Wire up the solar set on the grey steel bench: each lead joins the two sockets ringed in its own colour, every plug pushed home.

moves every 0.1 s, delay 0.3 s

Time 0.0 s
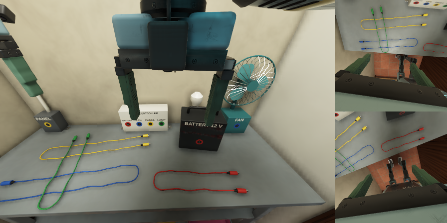C533 R505528288500600501599500488110e576497272 L419526306499600499599501489110e380493243

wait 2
R498500499499501501500
R496501498499501503500
R493502497498502504500
R491502495497503506500e502501500
R488501494495504508500e503500500
R485500492494506509500e504501500
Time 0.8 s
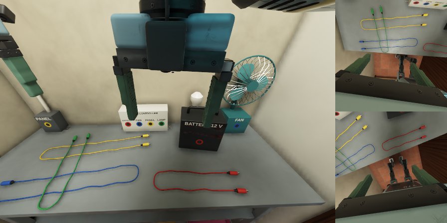C533 R503529287497600499599503487110e576497272 L419526306499600499599501489110e380493243

R482500491493507511500e504503502
R480499489492508512500e505504502
R478497488490509513500e505504502
R477495487488511514500e506505502
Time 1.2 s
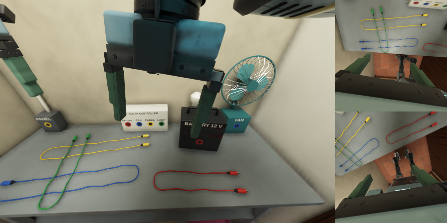C533 R497529284483598491596514478110e577498273 L419526306499600499599501489110e380493243

R475492487486512516500e507506502
R474488487484513516500e508506502
R474484488482515516500e507505502
R474480488480516517500e509506502
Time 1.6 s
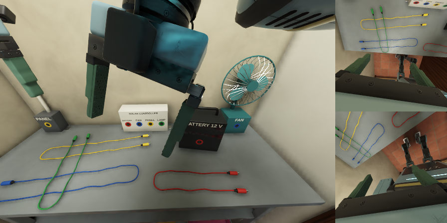C533 R487527278461590479587528460110e580500273 L419526306499600499599501489110e380493243

R474477490478517517500e509508503
R476472494475517517500e508508503
R478469498473518517500e509508503
R480467503470519516500e510508502
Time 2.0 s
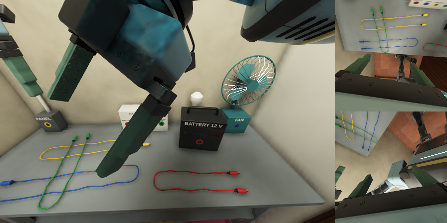C533 R476519273435569468567531432110e583502274 L419526306499600499599501489110e380493243

R483464507468519516500e509508502
R487464514466520516500e510509502
R491464520465520515500e510509502
R495467527463519515500e511510502
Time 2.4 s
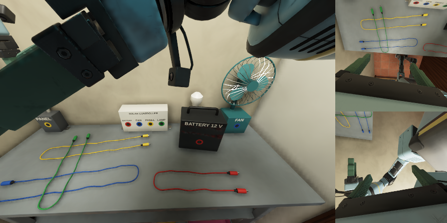C533 R467505274413536466539508408110e586505275 L419526306499600499599501489110e380493243

R499469533461519515500
R504474539460519515500
R509480543460519515500
R513488547460519514500
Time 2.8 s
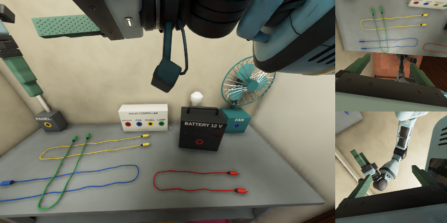C533 R464490284401501483515461409110e590509276 L419526306499600499599501489110e380493242

R518495549460519514500
R521503550460519514500
R525510550460519514500
R528518547461519513500
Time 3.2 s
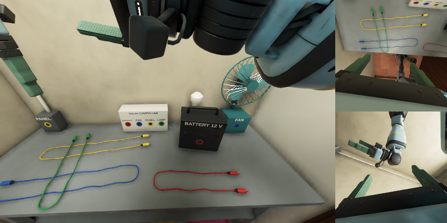C533 R469484304403480517507417444110e595513277 L419526306499600499599501489110e380493243

R530525543463520513500e508506499
R532531540464520512500
R534535535466520511500
R535539529468520510500
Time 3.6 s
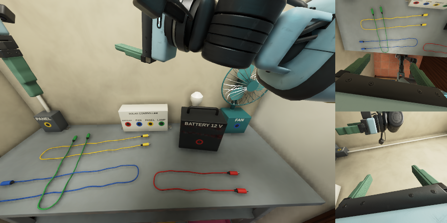C533 R481491324418484554517402496110e598517277 L419526306499600499599501489110e380493242

R535542523470520510500
R535543518471520509500e506506499
R534543512473520508500e505503498
R534541507476519506500e506504498
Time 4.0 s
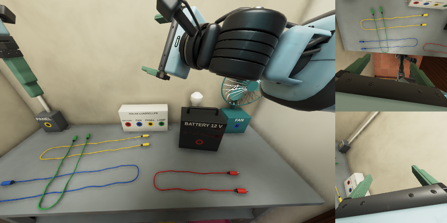C533 R495508338438505579537414535110e602521277 L419526306499600499599501489110e380493243

R532540502478518505500e505505499
R530536499480517504500
R528534496482516503500
R526531494484515502500
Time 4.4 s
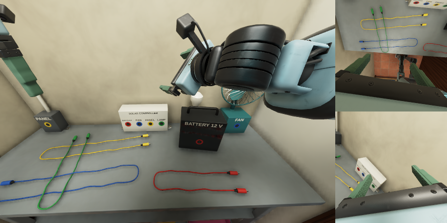C533 R510525341460531586558435550110e605523276 L419526306499600500599501489110e380493243

R524527493486514501500
R521523492488513501500
R518519492490511501500
R515516493492509500500
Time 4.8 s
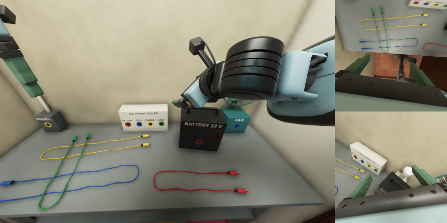C533 R521539339477551583571450550110e606525275 L419526306499600499599501489110e380493243

R512512494493507500500
R509509495495505500500
R506506497497503500500
hold
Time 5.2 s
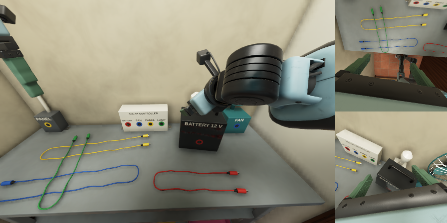C533 R528546336488561578578457545110e607526275 L419526306499600499599501489110e380493243

hold
R500500500
hold
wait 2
L499500500
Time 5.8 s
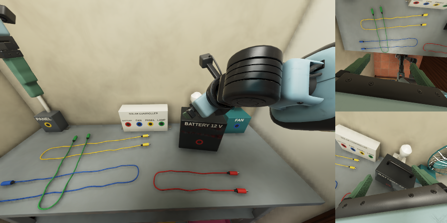C533 R529548336490563577579458544110e608527275 L419526306499600499599501489110e380493243

L497501499501500499500
L495502499501500498500
L493502499502499497500e494505492
L491503499503499496500e492505488
L490504498503499494500e489508487
L489506497503500494500e488511487
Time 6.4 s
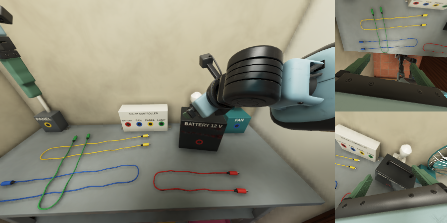C533 R529548336490563577579458544110e608527275 L417527305501600501599499490110e378495241

L488508498504500493500e487514486
L488509498504500492500e485516485
L490510498505501491500e484518485
L491512499505501490500e484521486
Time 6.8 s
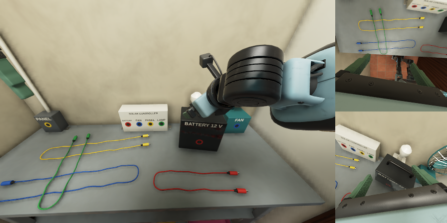C533 R529548335490563577579458544110e608527275 L413529304509599506599491490110e373499235

L493514500506502489500e484524487
L497515500506503489500e484527488
L501515501506504488500e485529491
L505516503507505487500e486532493
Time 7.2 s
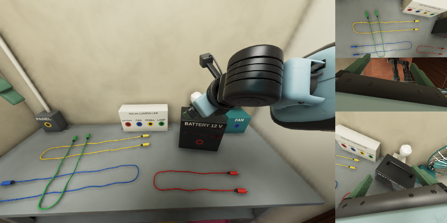C533 R529548335490563577579458544110e608526275 L408534304524596513597478488110e366509229

L510516504507506487500e488532497
L515515505508508487500e489534500
L521514506508509487500e491534505
L527512506508510487500e493534510
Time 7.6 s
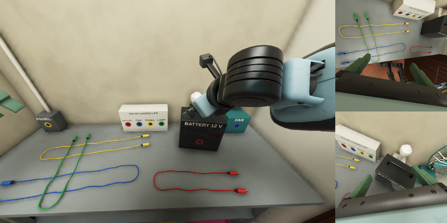C533 R529548335490563577579458544110e608527275 L410540304542588520590462479110e360522226

L532510505508511488500e496532515
L537507504509512488500e498530518
L541504503509513488500e499527520
L544500501510513489500e503523523
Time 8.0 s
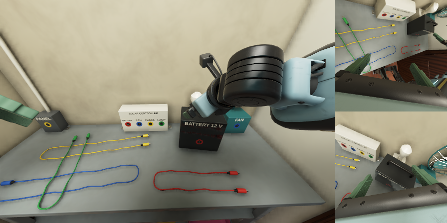C533 R529548335490563577579458544110e608527275 L419546307561576523577449462110e357536230

Re500501499 L546498499509514490500e505520526
L548496496509515491500e506516529
L549494492510515492500e509511530
L548494489509514493500e510509529
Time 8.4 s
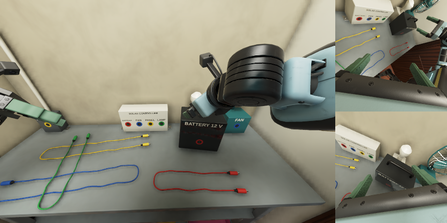C533 R529547335490563577579458544110e608526275 L437547308577561520559445441110e358547240

L546492486509514494500e511502528
L544492484509514495500e512498527
L541494482508513496500e513496526
L538496481507513497500e513495525
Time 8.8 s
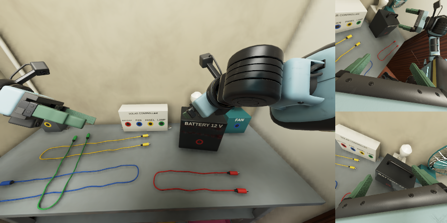C533 R529548335490563577579458544110e608526275 L458545304586550509538449423110e362550253

L534496480507512498500e513493523
L531496480507511498500e512491520
L527497480506510499500e512490518
L523499482506509500500e511491516
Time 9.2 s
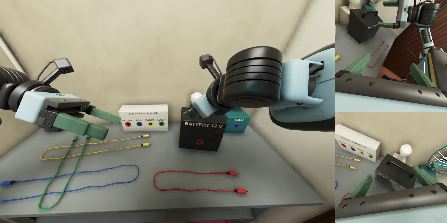C533 R529548336490563577579458544110e608527275 L476543297589545497519457412110e367549264

L519500484505507500500e509490512
L516501486504506500500e508491510
L512501488503505500500e507493508
L509501490502504500500e506494506
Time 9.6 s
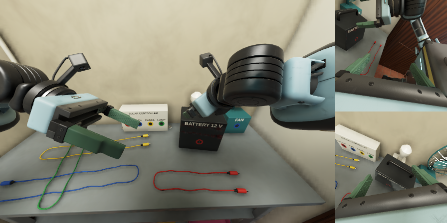C533 R529547335490563577579458544110e608527275 L487541289588545489505466406110e372544270

L507501493502503500500e503496504
L504500496e502496502
hold
hold
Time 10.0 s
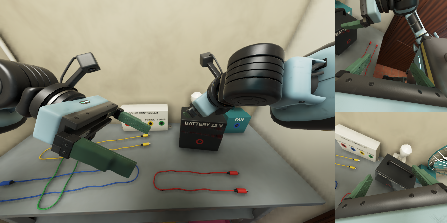C533 R529547335490563577579458544110e608526275 L492542284587546484499470405110e374541273

hold
R499490500499502501460 L502507509501500502460
R497478500499504504460 L505516519503500505500
R495466501499505507460 L507524529505500508500
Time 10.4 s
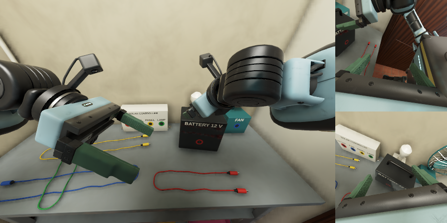C533 R529548335490563577579458544110e608527275 L493542283587546484498470404110e375541273

R496458501499506509460 L508529536507500510500
R496451500500507510460e491478497 L510534542510501511500e520499521
R496447500500506512467e491476495 L511537546512501512500e523498521
R497445499501505512500e492479494 L511537548514500512500e525500519
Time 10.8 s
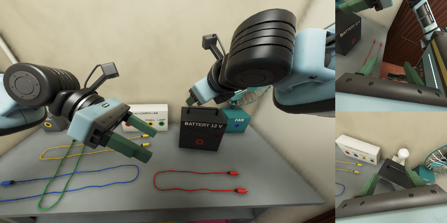C533 R528534336490563577586467539062e604521275 L496551295582556487500477403070e380542280

R498445500502504513500e493482494 L511537548515501511500e526502518
R498445500503503513500e494483494 L511536549516502510500e524503517
R498445500504501513500e494484494 L511536549518502509500e524504515
R499451500504500511500e496487495 L511535549519502507500e522507515
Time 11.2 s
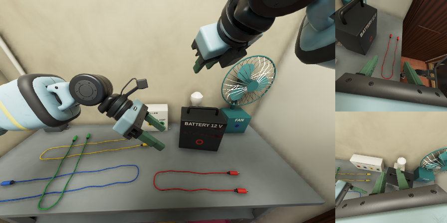C533 R527511335485560578593483532029e601512273 L500567315571571497501496400070e391542289

R500459500504499509500e497490495 L512534549519503506500e522510512
R499470500503498506500 L512534550519503504500e521512511
R499481501502498504500 L512534549518503503500e521515510
R499490500 L511529542515503501500e521515509
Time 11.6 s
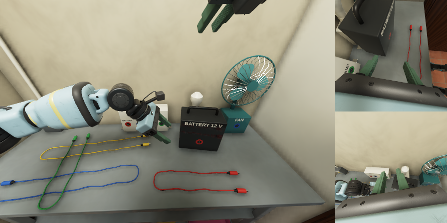C533 R526490335475553581595497531029e598506271 L505583336562577514495522402070e401545295

L510523534511502500500
L507515524507501500500
L504510514
L501504507
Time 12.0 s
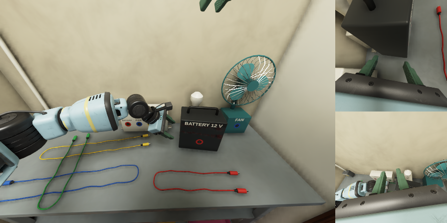C533 R526484335472551581595500532029e598504270 L509596353561575527490541410070e409551299

hold
hold
hold
hold
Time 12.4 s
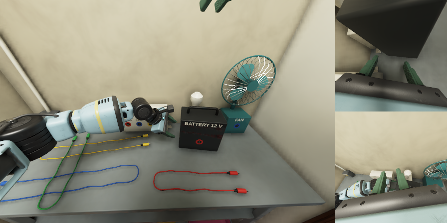C533 R526485335472551582595500532029e598505270 L510599357561574529489544411070e412553300

L504501497
L508502494
L511502494
L511502496
L510501497500499499500
L508501497
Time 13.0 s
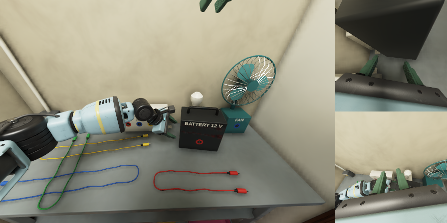C533 R526485335472551582595500532029e598505270 L512599356561574529489544411070e413553300

L510500495
L513499493500499500500
R502500500 L517498491
L521498489500498498500
